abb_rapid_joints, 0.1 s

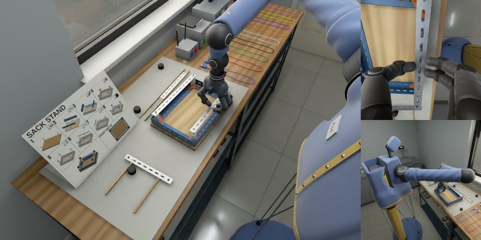R joints 104 62 -118 134 -74 -6 -5, 520 -340 126, 0 0 -100, -97 26 0, 17, tips 0 -22 160, 15 17 161, -15 17 160. Torso joints 798. Base. Camera 369 443 987, 24 -59 -77, -94 -35 -2
MoveAbsJ [103.6,61.7,-117.7,133.9,-74.4,-6.3,-5.2], vmax, fine, tool0;
g_MoveTo 16.6;
Set_thumb [0.0,-21.6,160.2];
Set_index [15.2,17.5,160.5];
Set_middle [-15.2,17.5,160.4];
Set_torso [798.2];
Set_base [0.0,0.0,0.0];

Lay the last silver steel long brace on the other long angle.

MoveAbsJ [103.1,61.5,-117.7,133.6,-74.1,-6.6,-5.0], vmax, fine, tool0;
g_MoveTo 2.1;
Set_thumb [0.0,-1.2,145.7];
Set_index [15.2,1.5,151.5];
Set_middle [-15.2,1.4,151.4];
Set_base [0.1,0.0,0.0];
